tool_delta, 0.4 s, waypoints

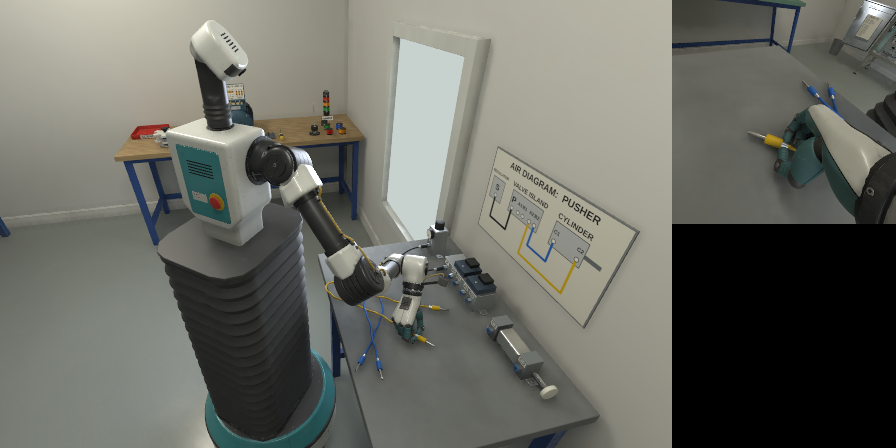R 241 896 706, 30 92 -27, -68 0 -74, 0, tips 17 34 106, 19 55 107, 6 43 73, -10 40 65, -21 39 58. Base. Camera 892, 0 55 83, 100 1 0

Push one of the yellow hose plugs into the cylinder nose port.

R502500496500500500501t501506497i501493497m500500496r500500496l501500496 B500500500
